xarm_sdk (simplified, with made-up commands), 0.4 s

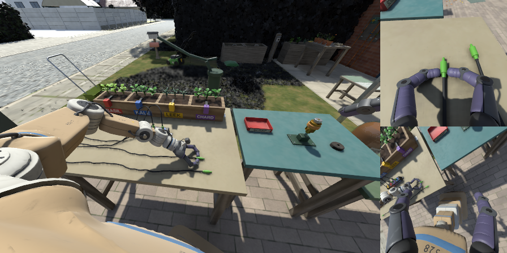R 359 -178 1218, 37 24 -90, -13 -94 -31, 126, tips 0 -74 146, 0 74 147. L 442 176 803, 30 -76 -58, -93 -37 0, 11, tips 0 15 130, 0 -13 131. Base. Head 29 42. Camera 95 41 1359, 65 35 -67, 48 -88 0
right.set_servo_cartesian([359.3, -178.3, 1218.0, -160.8, -18.5, -14.3])
right.set_gripper_position(850)
right.move_thumb(0.0, -74.4, 146.1)
right.move_index(0.0, 73.6, 146.7)
left.set_servo_cartesian([442.0, 176.2, 802.8, 179.5, -54.8, -67.9])
left.set_gripper_position(75)
left.move_thumb(0.0, 14.6, 129.8)
left.move_index(0.0, -13.2, 130.6)
base.move(0.0, 0.0, 0.0)
head.move(28.5, 42.0)

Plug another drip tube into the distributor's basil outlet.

left.set_servo_cartesian([441.9, 176.2, 804.8, 179.5, -54.7, -67.9])
left.set_gripper_position(0)
left.move_thumb(0.0, 0.4, 120.7)
left.move_index(0.0, 9.4, 114.6)
base.move(0.1, -0.1, 0.0)
